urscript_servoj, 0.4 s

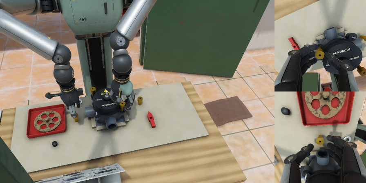R joints 115 29 -128 110 -59 12 -14, 499 -163 95, -1 0 -100, -100 -2 1, 37, tips 0 -28 145, 23 26 147, 0 27 147, -23 26 147. L joints 127 4 -139 95 -41 34 -114, 552 55 156, -1 0 -100, -40 -91 0, 22, tips 0 19 145, 23 -15 145, 0 -20 146, -23 -16 145. Torso joints 729. Base. Camera 1189 -75 930, -65 20 -73, 25 97 4
servoj([2.0034, 0.5007, -2.2284, 1.9140, -1.0372, 0.2170, -0.2430]) # right
rq_move(180) # right
set_thumb([0.000, -0.028, 0.145]) # right
set_index([0.023, 0.026, 0.147]) # right
set_middle([0.000, 0.027, 0.147]) # right
set_ring([-0.023, 0.026, 0.147]) # right
servoj([2.2220, 0.0649, -2.4332, 1.6594, -0.7157, 0.5871, -1.9963]) # left
rq_move(211) # left
set_thumb([0.000, 0.019, 0.145]) # left
set_index([0.023, -0.015, 0.145]) # left
set_middle([0.000, -0.020, 0.146]) # left
set_ring([-0.023, -0.016, 0.145]) # left
set_torso([0.729])
set_base([0.000, 0.000, 0.0000])

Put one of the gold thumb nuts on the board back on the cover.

servoj([2.0036, 0.4995, -2.2274, 1.9169, -1.0369, 0.2140, -0.2362]) # right
set_index([0.023, 0.027, 0.147]) # right
servoj([2.2109, 0.0781, -2.4157, 1.6598, -0.7429, 0.5747, -2.6647]) # left
rq_move(243) # left
set_thumb([0.000, 0.009, 0.142]) # left
set_index([0.023, -0.012, 0.144]) # left
set_middle([0.000, -0.013, 0.144]) # left
set_ring([-0.023, -0.014, 0.145]) # left
set_base([0.000, 0.000, 0.0003])
